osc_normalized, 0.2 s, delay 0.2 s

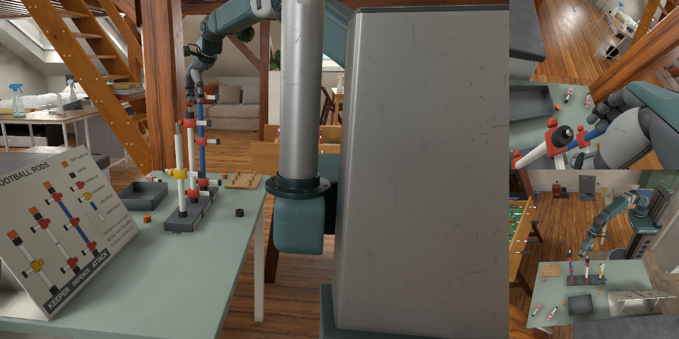R 624 516 380, 0 1 -100, 76 65 1, 43, tips 15 18 124, 22 76 125, 4 76 126. Base. Camera -554 165 504, 95 13 -28, 13 -99 0

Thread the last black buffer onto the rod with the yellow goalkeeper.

[0.009, -0.191, -0.215, -0.003, 0.008, -0.061, 0.09, 0.000, 0.000, 0.000, 0.000, 0.000, 0.000, 0.000, 0.000, 0.000, 0.000, 0.000, 0.000]
